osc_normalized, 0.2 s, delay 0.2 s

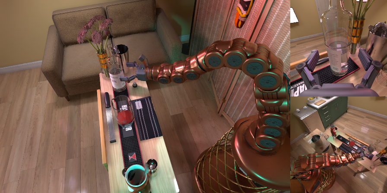R 666 -423 1098, 89 -45 -11, -45 -89 0, 96. Camera 672 321 1780, -9 -62 -78, -98 21 -6

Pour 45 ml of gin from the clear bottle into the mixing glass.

[0.089, -0.046, -0.007, 0.000, 0.000, 0.000, -1.00]
